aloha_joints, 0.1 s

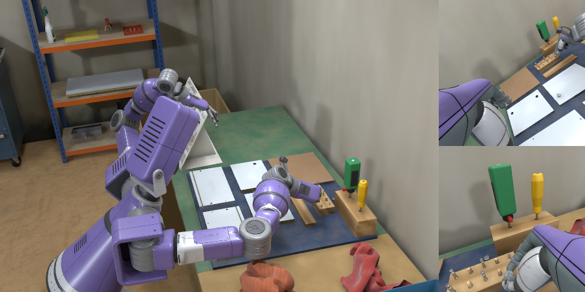R joints 123 11 -84 77 -137 71 -58, 699 85 926, 33 54 -77, 82 -57 -5, 2, tips 15 34 125, 16 58 126, 7 44 64, -10 42 56. L joints 71 102 17 115 108 -98 29, 352 369 1134, 0 0 -100, -100 0 0, 96, tips 15 12 123, 21 -106 124, 4 -106 125, -13 -107 122. Torso joints 288. Base. Camera 125 -1322 1999, 15 86 -49, 98 -21 -6
[1.234, 1.783, 0.296, 2.016, 1.881, -1.717, 0.501, 1.00, 0.015, 0.012, 0.123, 0.021, -0.106, 0.124, 0.004, -0.106, 0.125, -0.013, -0.107, 0.122, 2.153, 0.185, -1.466, 1.352, -2.394, 1.245, -1.018, 0.02, 0.015, 0.034, 0.125, 0.016, 0.058, 0.126, 0.007, 0.044, 0.064, -0.010, 0.042, 0.056, 0.288, 0.000, 0.000, 0.000]

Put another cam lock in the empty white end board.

[1.234, 1.782, 0.296, 2.015, 1.880, -1.718, 0.501, 1.00, 0.015, 0.012, 0.123, 0.021, -0.106, 0.124, 0.004, -0.106, 0.125, -0.013, -0.107, 0.122, 2.152, 0.120, -1.467, 1.364, -2.379, 1.214, -1.053, 0.00, 0.016, 0.044, 0.121, 0.018, 0.049, 0.123, 0.006, 0.044, 0.064, -0.010, 0.042, 0.056, 0.288, 0.000, 0.000, 0.000]
